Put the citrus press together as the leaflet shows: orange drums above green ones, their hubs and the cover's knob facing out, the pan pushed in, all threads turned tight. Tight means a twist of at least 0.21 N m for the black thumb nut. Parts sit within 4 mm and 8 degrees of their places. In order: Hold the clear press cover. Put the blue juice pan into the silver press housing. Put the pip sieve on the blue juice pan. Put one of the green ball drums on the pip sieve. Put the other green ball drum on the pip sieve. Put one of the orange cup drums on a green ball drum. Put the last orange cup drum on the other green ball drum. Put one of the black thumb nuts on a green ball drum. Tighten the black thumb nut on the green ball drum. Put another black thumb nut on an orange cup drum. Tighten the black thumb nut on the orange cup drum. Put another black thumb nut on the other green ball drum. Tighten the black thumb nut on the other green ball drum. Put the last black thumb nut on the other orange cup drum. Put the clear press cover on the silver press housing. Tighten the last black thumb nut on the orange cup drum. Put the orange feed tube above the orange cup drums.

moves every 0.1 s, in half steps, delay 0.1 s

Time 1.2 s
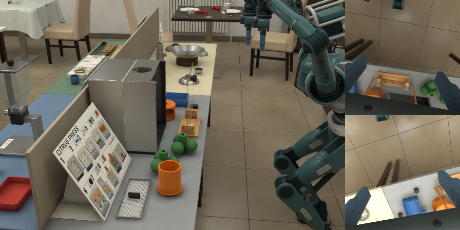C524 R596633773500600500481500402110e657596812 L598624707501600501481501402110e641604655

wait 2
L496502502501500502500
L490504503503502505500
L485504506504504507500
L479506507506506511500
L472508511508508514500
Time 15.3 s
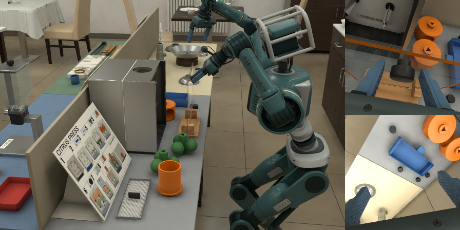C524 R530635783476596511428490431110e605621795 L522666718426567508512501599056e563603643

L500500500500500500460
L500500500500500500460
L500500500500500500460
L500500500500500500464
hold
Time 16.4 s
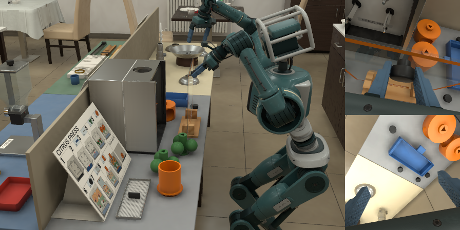C524 R530635783476596511428490431110e605621795 L522658718427568508512502599035e564602641

L502450487
L502458462502506504500
L500460434499510503500e506478419
L500458413499510503500e506482399
L502458405501510502500e506490387
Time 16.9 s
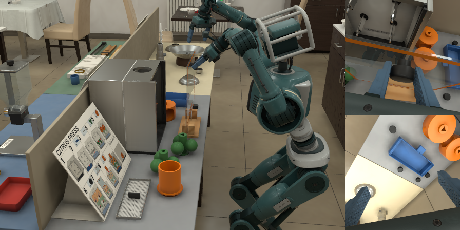C524 R530635783476596511428490431110e605621795 L522646707427567511517502599035e565598630

L502454405501512502500e507498384
L502452403500512500500e509508383
L502450405500512500500e499526386
L502450405501512502500e493540392
L502448403501512502500
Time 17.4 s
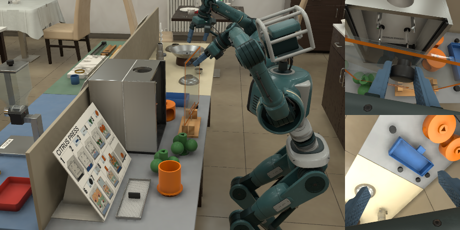C524 R530635783476596511428490431110e605621795 L523634681429568520529502596035e566599598

L502450405500512500500
L502450405500512500500
L502450405501512502500
L502450403501512502500
L501454402501510502500e511556437
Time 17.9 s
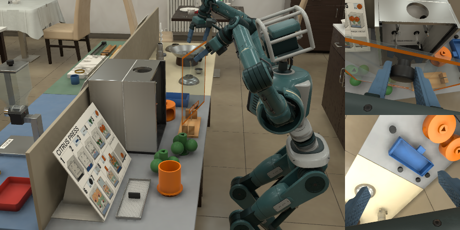C524 R530635783476596511428490431110e605621795 L523621655432568528540502592035e569612573

L500458400501510502500e512556443
L499462398500512500500e521552447
L501468399500512500500e525548454
L503472398501512502500e525546459
L501478394501512502500
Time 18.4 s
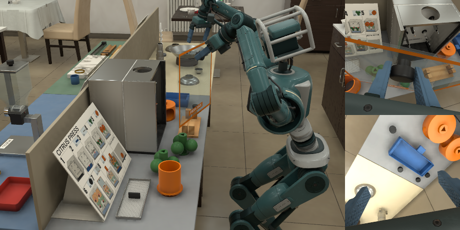C524 R530635783476596511428490431110e605622795 L524612628436568536551502586035e574626558

L501486394502512499500
L499494395502510499500
L499500398501510502500
L500506409501506502500
L498512426
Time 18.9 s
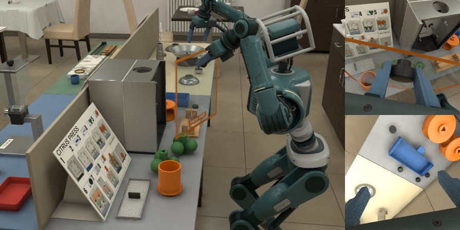C524 R530635783476596511428490431110e605621795 L524610599441568543560501580035e580638549

L498510451
L500506475
L500502491
hold
hold
